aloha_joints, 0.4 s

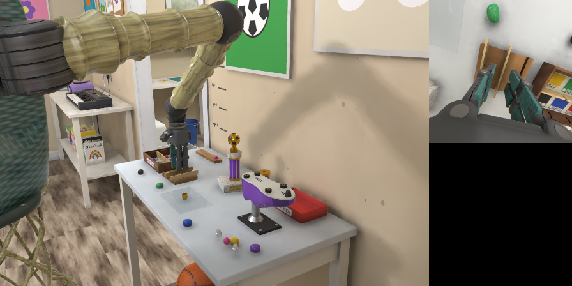R joints 99 19 47 89 102 51 -87, 788 -51 819, -1 0 -100, 51 86 -1, 30. Torso joints 748. Base. Camera -407 -877 1344, 84 46 -29, 48 -88 -3
[1.733, 0.333, 0.823, 1.547, 1.782, 0.892, -1.526, 0.27, 0.748, 0.000, 0.000, 0.000]

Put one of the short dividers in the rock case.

[1.703, 0.323, 0.816, 1.525, 1.766, 0.873, -1.524, 0.27, 0.748, 0.000, 0.000, 0.000]
